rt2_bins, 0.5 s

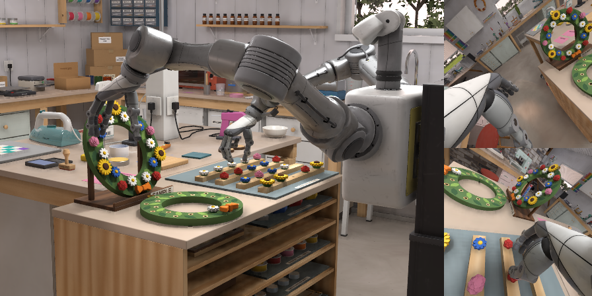R 660 -256 949, 0 0 -100, 61 79 0, 35, tips 14 25 134, 26 76 135, 7 76 135, -11 44 71. L 524 497 1152, 0 0 -100, -100 0 0, 104, tips 9 10 133, 25 -112 135, 6 -113 135, -11 -113 131. Base. Camera -546 1704 1421, 53 -82 -19, -84 -54 1

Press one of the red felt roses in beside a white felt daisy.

0 137 106 122 129 128 122 169 128 128 128 128 128 128 128 128 128 128 128 128 128 128 128 128 128 128 0 128 128 128 128 128 128 128 128 128 128 128 128 128 128 128
